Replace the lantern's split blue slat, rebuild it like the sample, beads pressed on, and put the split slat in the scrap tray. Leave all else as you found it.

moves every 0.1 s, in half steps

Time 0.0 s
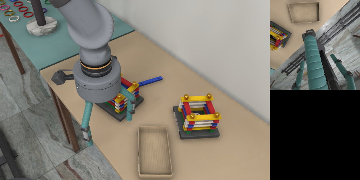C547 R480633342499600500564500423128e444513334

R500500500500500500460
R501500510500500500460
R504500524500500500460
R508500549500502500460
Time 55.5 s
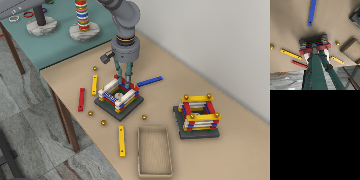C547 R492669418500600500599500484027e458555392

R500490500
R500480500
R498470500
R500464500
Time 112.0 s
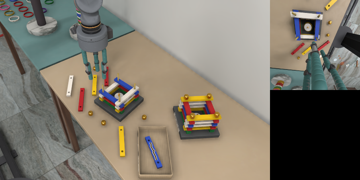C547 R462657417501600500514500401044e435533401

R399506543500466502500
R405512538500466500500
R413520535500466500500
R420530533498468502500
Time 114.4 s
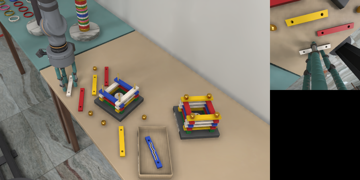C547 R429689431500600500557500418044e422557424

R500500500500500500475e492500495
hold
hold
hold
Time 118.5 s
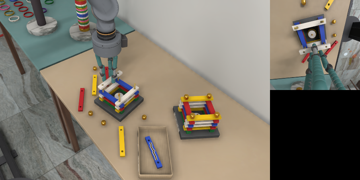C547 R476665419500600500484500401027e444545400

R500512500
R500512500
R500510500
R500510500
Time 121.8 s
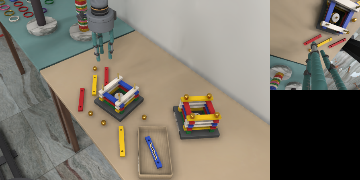C547 R468661448500600499537499407044e435550416

R501592506502464500500
R502586500502470500500
R502566498502482500500
R502542500502490500500
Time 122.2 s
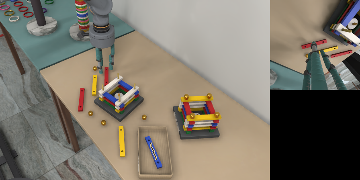C547 R468679448499600499556500417044e438565418

R502520500
R502508500
hold
R500500500
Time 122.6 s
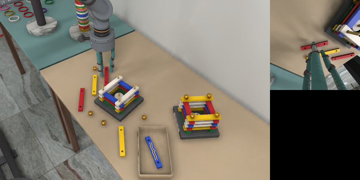C547 R468682449500600500558500418044e438567418

hold
hold
R500510498
R500520498
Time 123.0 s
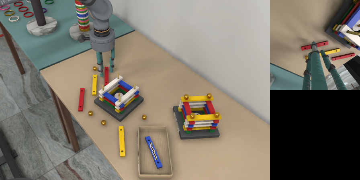C547 R468682448500600500558500418044e438568418

R500528500
R500530502
R500524500
R500516500
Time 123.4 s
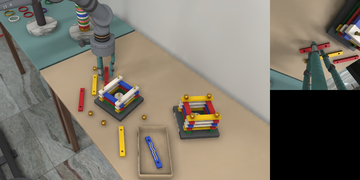C547 R468688448499600500558500418044e439573418

hold
hold
hold
R500500500500500498475
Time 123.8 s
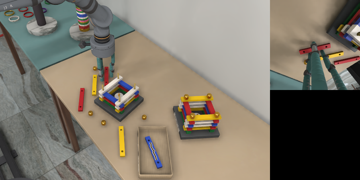C547 R468689448500600500558500418044e439574418

hold
hold
hold
hold
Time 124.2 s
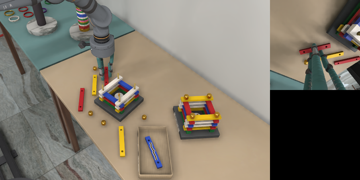C547 R468689448501600500558500418029e438574418

hold
hold
hold
hold
hold
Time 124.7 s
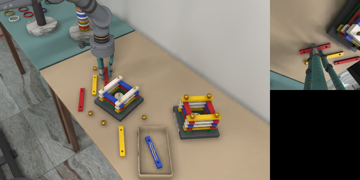C547 R468689448501600500558500418027e438574418

R500486500
R500466500500496500500
R502438498500484502500
R503416494498474502500
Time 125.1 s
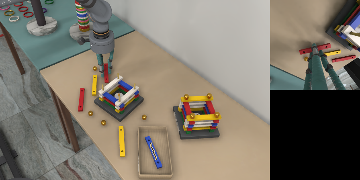C547 R468682448501600500562500422027e438566418

R507406489498468500500
R511408483498464500500
R516418477498464502500
R523428468498468502500
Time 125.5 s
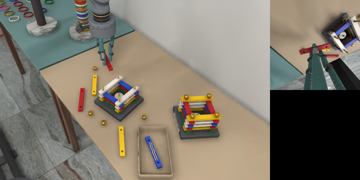C547 R470664446501600500578500437027e438550413

R540440450498468502500
R553454433500466500500
R562476423500466500500
R564494420498466500500
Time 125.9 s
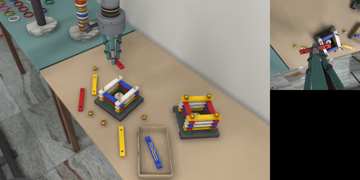C547 R481652432500600500593500462027e444542403

R558510431498468500500
R549520442500472500500
R531528461500482500500
R516532481500490498500
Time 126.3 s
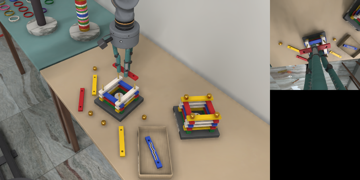C547 R492656419499600500598501481027e453545394

R505526494
R500512500
R498504500500500500500
hold
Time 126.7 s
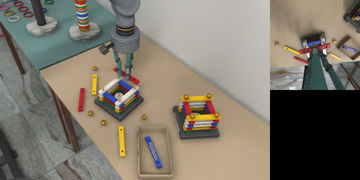C547 R492659418500600500599500483027e454547394

hold
hold
R500502502
R502506502
